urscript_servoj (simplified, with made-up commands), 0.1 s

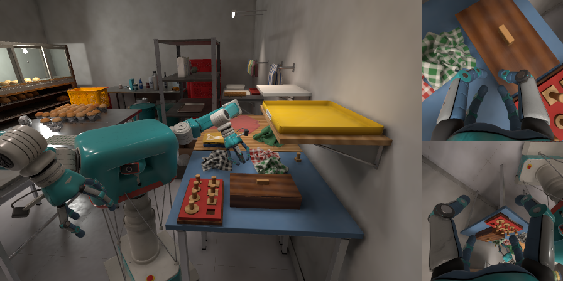R joints 130 76 -100 89 -42 80 81, 497 -239 210, 6 42 -91, -72 65 24, 100, tips 0 -57 123, 56 0 123, 0 56 123, -56 0 123. L joints 85 102 -52 137 -95 84 29, 426 366 120, 53 14 -83, 75 -54 39, 30, tips 0 22 123, 22 0 123, 0 -22 123, -22 0 123. Torso joints 244. Base. Camera 1018 -268 567, -73 57 -38, 62 78 -2
right: servoj([2.2734, 1.3269, -1.7450, 1.5581, -0.7337, 1.3925, 1.4174])
right: rq_move(54)
right: set_thumb([0.000, -0.057, 0.123])
right: set_index([0.056, 0.000, 0.123])
right: set_middle([0.000, 0.056, 0.123])
right: set_ring([-0.056, 0.000, 0.123])
left: servoj([1.4783, 1.7787, -0.8992, 2.3929, -1.6604, 1.4659, 0.5079])
left: rq_move(194)
left: set_thumb([0.000, 0.022, 0.123])
left: set_index([0.022, 0.000, 0.123])
left: set_middle([0.000, -0.022, 0.123])
left: set_ring([-0.022, 0.000, 0.123])
set_torso([0.244])
set_base([0.000, 0.000, 0.0000])

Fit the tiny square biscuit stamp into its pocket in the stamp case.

right: servoj([2.2737, 1.3274, -1.7451, 1.5590, -0.7344, 1.3919, 1.4179])
right: rq_move(53)
right: set_index([0.057, 0.000, 0.123])
right: set_middle([0.000, 0.057, 0.123])
right: set_ring([-0.057, 0.000, 0.123])
left: servoj([1.3893, 1.9719, -0.9205, 2.4142, -1.7252, 1.2803, 0.4325])
left: set_index([0.021, 0.000, 0.123])
left: set_ring([-0.021, 0.000, 0.123])
set_base([0.000, 0.000, -0.0001])
